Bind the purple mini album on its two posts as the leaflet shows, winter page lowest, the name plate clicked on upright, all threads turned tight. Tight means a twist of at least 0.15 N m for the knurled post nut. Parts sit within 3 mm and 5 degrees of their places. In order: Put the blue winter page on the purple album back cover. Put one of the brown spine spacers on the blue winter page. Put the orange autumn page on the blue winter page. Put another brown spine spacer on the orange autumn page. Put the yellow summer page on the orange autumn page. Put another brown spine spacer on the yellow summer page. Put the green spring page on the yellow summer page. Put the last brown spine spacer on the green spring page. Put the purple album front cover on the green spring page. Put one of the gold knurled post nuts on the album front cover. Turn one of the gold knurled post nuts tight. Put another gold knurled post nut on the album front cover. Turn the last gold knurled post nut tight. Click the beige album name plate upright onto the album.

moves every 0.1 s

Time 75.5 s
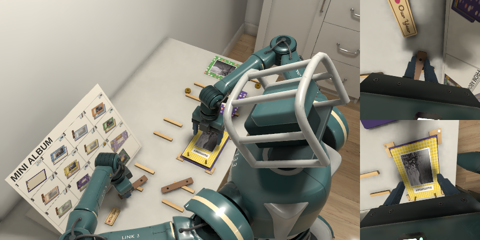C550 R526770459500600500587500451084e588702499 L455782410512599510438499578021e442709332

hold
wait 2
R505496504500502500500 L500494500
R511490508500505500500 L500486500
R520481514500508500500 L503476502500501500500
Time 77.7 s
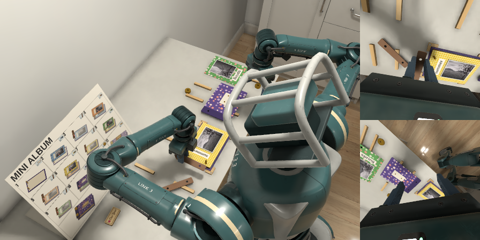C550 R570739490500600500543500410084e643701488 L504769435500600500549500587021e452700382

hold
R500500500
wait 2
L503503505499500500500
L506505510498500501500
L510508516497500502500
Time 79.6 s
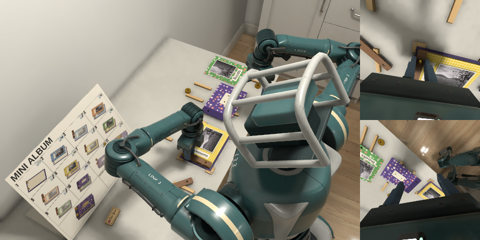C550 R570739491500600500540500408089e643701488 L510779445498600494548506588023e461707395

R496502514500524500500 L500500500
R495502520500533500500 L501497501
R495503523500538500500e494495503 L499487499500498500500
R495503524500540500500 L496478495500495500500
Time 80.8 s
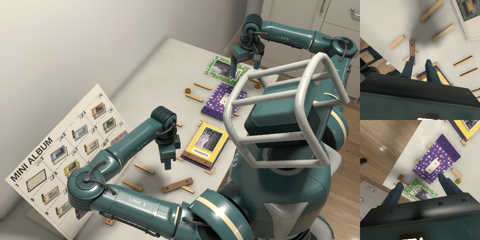C550 R563744517500600499408500460091e633699493 L490755422502600496482504598030e445692360

R495509523501540500500 L468482461500468501500
R495511524500541500500 L467483462500467501500
R494512524500541500500 L467484461500467501500
R494512524501541500500 L467486460500467501500
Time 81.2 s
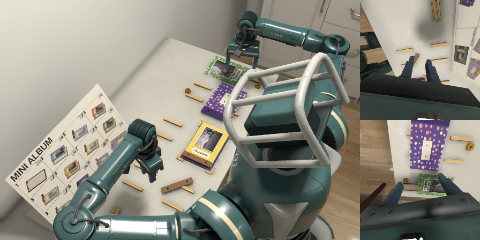C550 R561749529500600499404500527091e627699496 L475747403502600499434502575030e444692335

R494513524501541500500 L465487458500465501500
R494514523501540500500e484499505 L464488457499464501500
R495515523501540500500e483498505 L464490457499465501500
R495515524501540500500 L466492460499467501500
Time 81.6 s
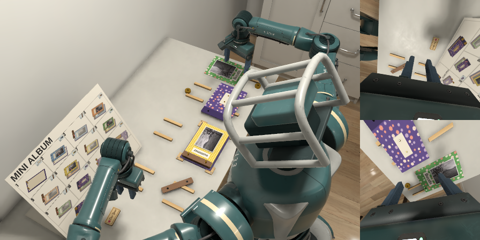C550 R558755539500600500436500577091e620699498 L460742385501600500405501532030e449697311

R495517524500540500500 L474494469499474501500
R494518524500541500500 L482496479499483501500
R494517523501540500500 L491498491500492501500
R495518523501540500500 L497499497
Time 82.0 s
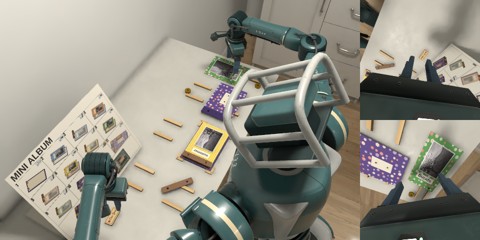C550 R555762549500600499490501600091e611701500 L452740375500600500400500504030e454701301

R495518523501539500500
R495517521501537500500
R495512516501528500500
R497508511501519500500
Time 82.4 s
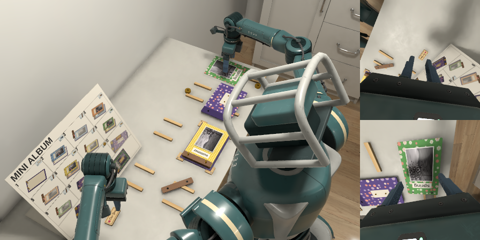C550 R553769557500600499538501593091e601705501 L452740375500600500400500504030e454701301

R499504506501509500500
hold
hold
hold
hold
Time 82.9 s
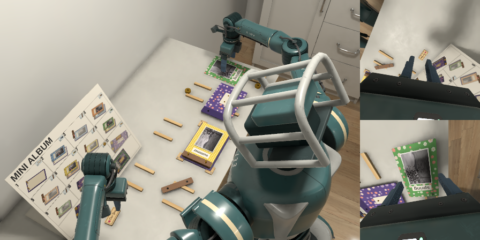C550 R553770559500600500548500588091e599706501 L452740375500600500400500504030e454701301

hold
hold
R500504499502501499500
R499508499505502498500
R499513498507502497500
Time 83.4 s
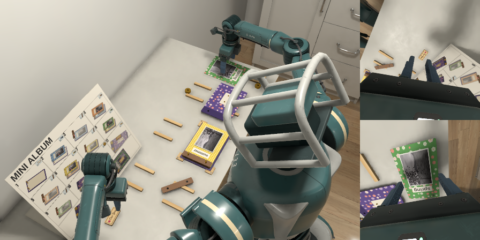C550 R553772559502600505550495587091e600706501 L452740375500600500400500504030e454701301

R498516498508502496500e505498500 Le500501500
R498516498506501497500e498491499
R499513499503500499500e492486500
R501509500501501500500e496492499
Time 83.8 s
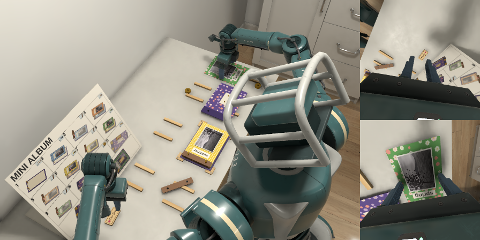C550 R552779558506599512551487585091e600703501 L452740375500600500400500504030e454701301

R501505500e498498500
R501503500500500500500
hold
hold
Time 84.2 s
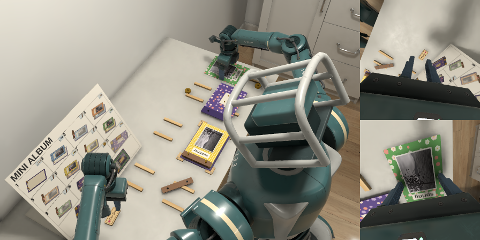C550 R552780558506599512551486585091e599702501 L452740375500600500400500504030e454701301

R500500500500500500460
R500500500500500500460
R500500500500500500460
R500500500500500500460
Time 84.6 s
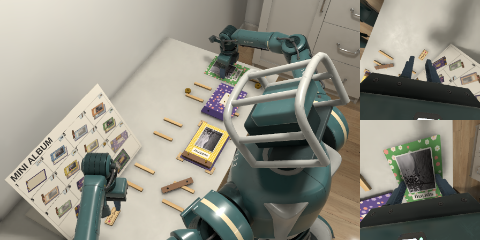C550 R552780558506599512551486585075e599702501 L452740375500600500400500504030e454701301

R500500500500500500490
R500500500500500500490
R500500500500500500490
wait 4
R500494500
R499487499500499500500
R498481495500493500500
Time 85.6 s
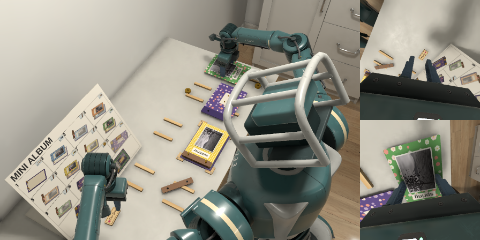C550 R552777558506599512551486585075e600701500 L452740375500600500400500504030e454701301

R496479490500485500500
R495483483499474500500
R493490476498465500500
R492494473498461500500
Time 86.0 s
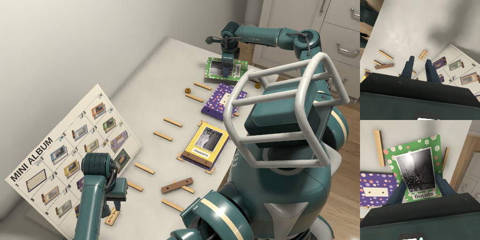C550 R550770549500599513510487599075e607697500 L452740375500600500400500504030e454701301

R491494472498460500500
R491495472498459499500
R492495471498459499500
R492496471498459500500e510498498
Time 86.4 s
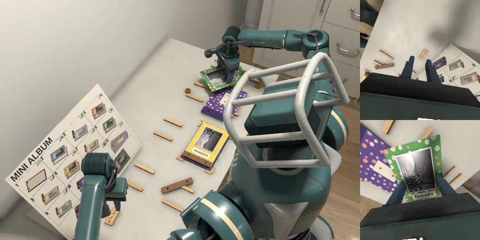C550 R546768537494599509452489587075e614697499 L452740375500600500400500504030e454701301

R492496471499459500500e508497498
R492497472499460499500e505498499 Le501497500
R492497471499459499500e504499499
R493497471499459499500
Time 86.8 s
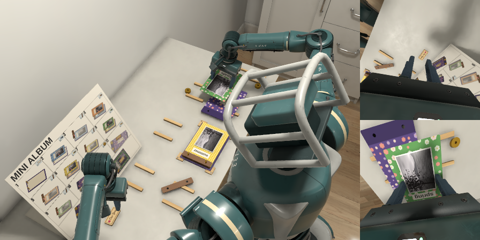C550 R543766525491600503411491545075e616696498 L452740375500600500400500504030e454700301

R493497471499459498500
R493498472499459498500
R493499471499459499500
R493499471500459499500
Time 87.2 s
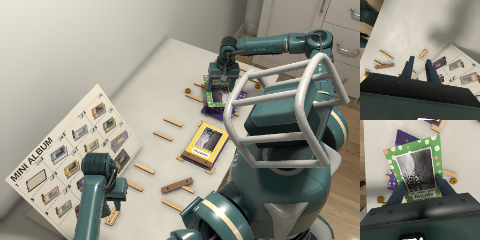C550 R540766513493600498401493487075e616696498 L452740375500600500400500504030e454700301

R493499471500459499500e493497501
R493500471500459499500e492496501
R493501473500460499500e492497501
R494501472501459499500
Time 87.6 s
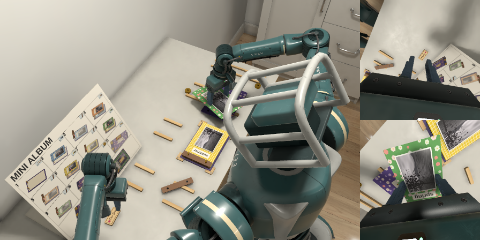C550 R538766502496600496421494438075e613695499 L452740375500600500400500504030e454700301

R493501472501459499500
R493502472501459500500
R494503472500459500500
R494502472501459500500e487498501
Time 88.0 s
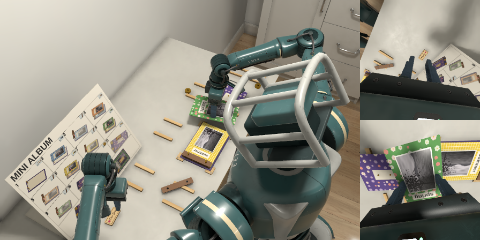C550 R535767489499600496478496403075e609695499 L452740375500600500400500504030e454700301

R493503472501459500500e485497501
R493503473501459500500e482497500
R493504473501459500500
R493504472501459501500
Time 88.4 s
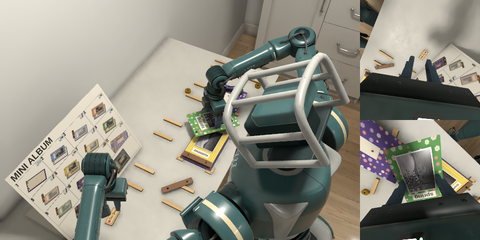C550 R532768478501600499537499407075e602694500 L452740375500600500400500504030e454700301

R493504472500460501500
R492504473500460501500
R493504475501463501500e482499499
R495503480501471501500e484498498
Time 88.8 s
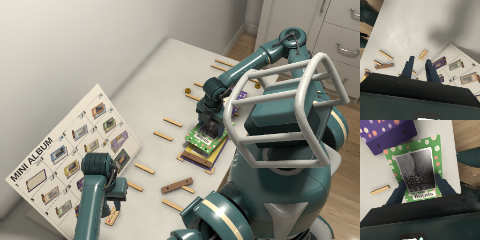C550 R530770468500600500578500437075e594695499 L452740375500600500400500504030e454700301

R497502488500481501500
R498501494499491500500
hold
hold
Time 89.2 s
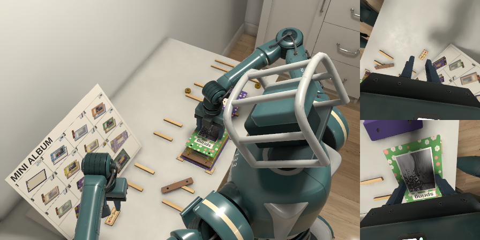C550 R529770464500600500587500452075e592695499 L452740375500600500400500504030e454700301

R501500500501500500500
hold
hold
hold
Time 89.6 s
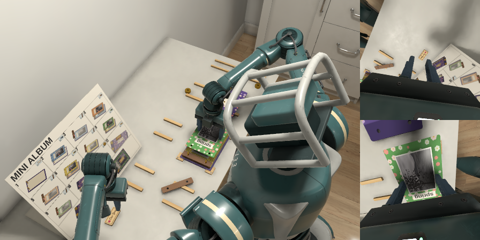C550 R529770464500600501588500452075e592695499 L452740375500600500400500504030e454700301

R497502495
R494504491
R493506488
R494508489
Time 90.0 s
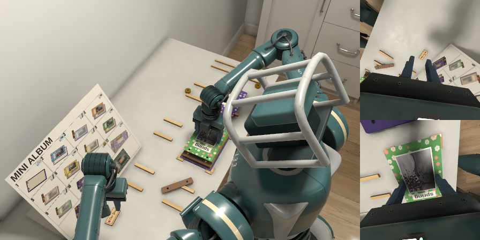C550 R527772460500600501587500452075e588695499 L452740375500600500400500504030e454700301

R496509492499500500500
R499509497
R500510500
R500509500
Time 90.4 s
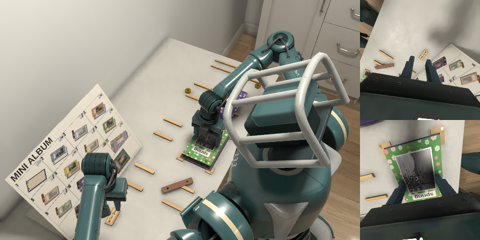C550 R526776459500600500587500451075e585698498 L452740375500600500400500504030e454700301

R500506500
hold
hold
R500500500500500500510
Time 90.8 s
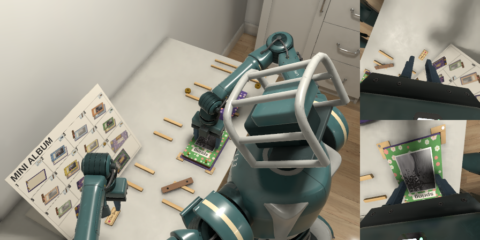C550 R526777459500600500587500452075e585698498 L452740375500600500400500504030e454700301

R500500500500500500509
hold
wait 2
R500499500
R500496500500499500460
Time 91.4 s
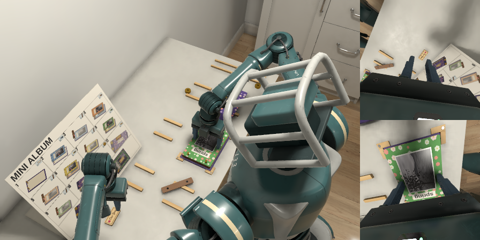C550 R526777459500600500587500452084e585698498 L452740375500600500400500504030e454700301

R498488498500496500460
R495482494500491500460
R490483487500481500469
R485487480500472500500e478491493
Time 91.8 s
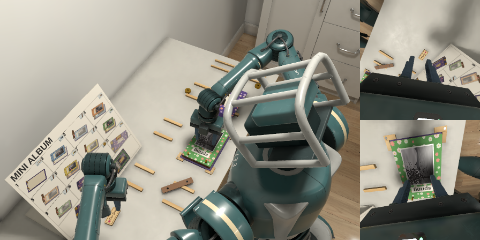C550 R524771456500600500594500465048e583695498 L452740375500600500400500504030e454700301

R481491476500465500500e471493490
R480494474500462500500e469498489
R480496473500461500500e469501488
R479497474500461500500e470501487
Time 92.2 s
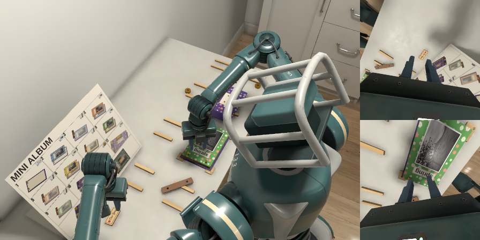C550 R516768446500600501598500518035e570694493 L452740375500600500400500504030e454700301

R479498474499461500500e471503486
R479499473499461500500e472503485
R480500473500461501500
R480501474500461501500
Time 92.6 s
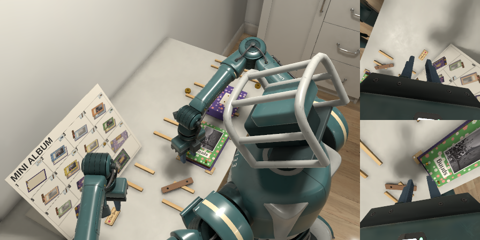C550 R507768434500600500573500569035e558695486 L452740375500600500400500504030e454700301

R480501474500461500500
R480502473500461500500
R480503473500461500500
R480503474500461501500
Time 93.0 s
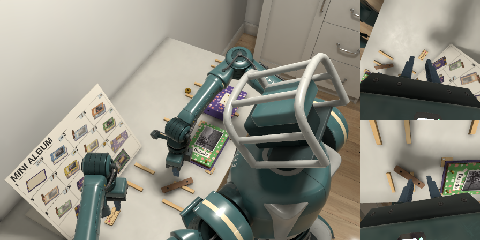C550 R499769423501600500523500597035e547698478 L452740375500600500400500504030e454700301

R480504475500462501500
R481504476500465500500
R485503481500472500500
R491502488500481500500
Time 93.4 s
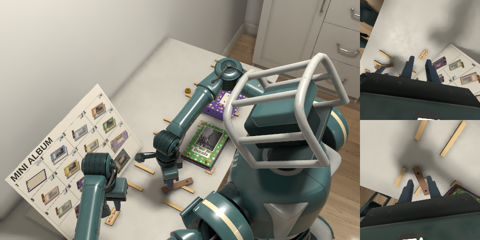C550 R491770413501600500474500596035e539701469 L452740375500600500400500504030e454700301

R496501495500491501500
hold
hold
R500500500
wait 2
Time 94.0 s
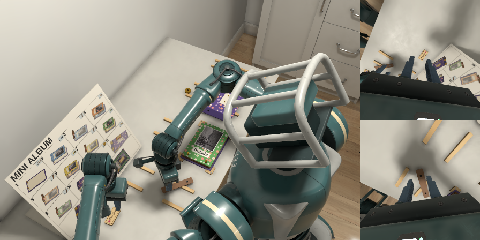C550 R490770412500600500466500594035e538702468 L452740375500600500400500504030e454700301

hold
R502507501500499500500
R504515503499498500500
R505520504
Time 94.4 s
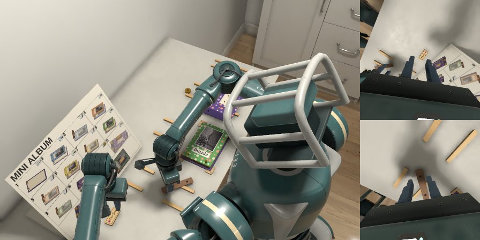C550 R491774413500600500465500594035e538703468 L452740375500600500400500504030e454700301

R504520503500499500500
R502516501
R501510500
R500505500
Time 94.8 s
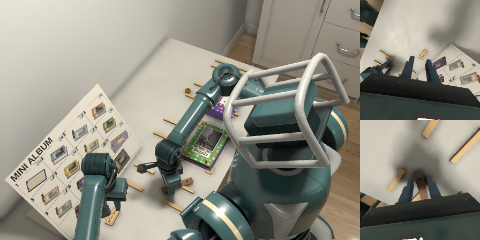C550 R492780413500600500464500593035e538707469 L452740375500600500400500504030e454700301

hold
hold
R500500500500500500465
hold
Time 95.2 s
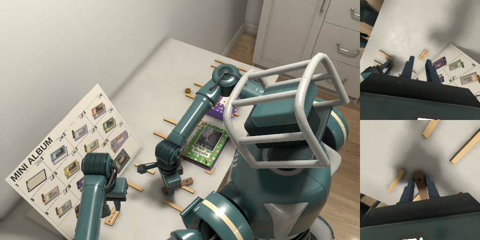C550 R492780413500600500464500593031e538707469 L452740375500600500400500504030e454700301

hold
hold
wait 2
R500494500
R501488501
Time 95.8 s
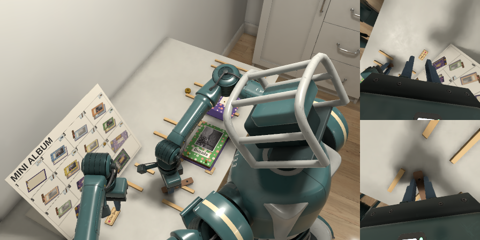C550 R492780413500600500464500593021e538707469 L452740375500600500400500504030e454700301

R503482505500503500500
R506480511500506500500e508484509
R511482520500512499500
R515487528500517499500
